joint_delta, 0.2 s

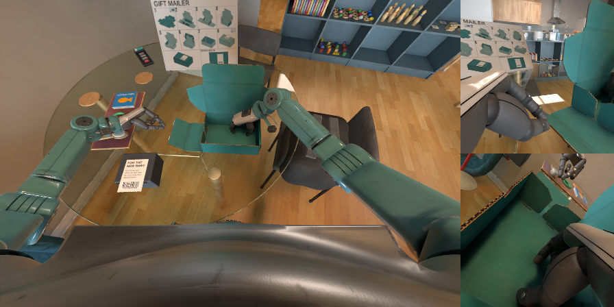R joints 50 13 -44 68 64 -68 -51, 537 -46 18, 1 1 -100, 19 98 1, 28, tips 15 17 124, 15 77 126, 6 43 74. L joints 28 42 -18 70 113 -56 -32, 531 275 75, -5 -76 -65, -94 26 -24, 0, tips 15 -41 124, 17 -52 126, 6 -44 68. Torso joints 278. Base. Head 0 62. Camera 142 0 564, 47 0 -88, 0 -100 0

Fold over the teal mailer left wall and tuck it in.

R496495497481498510488497t499506500i499506500m499500500 L506470497449499496475500t500498499i501503500m500500500 B500500500
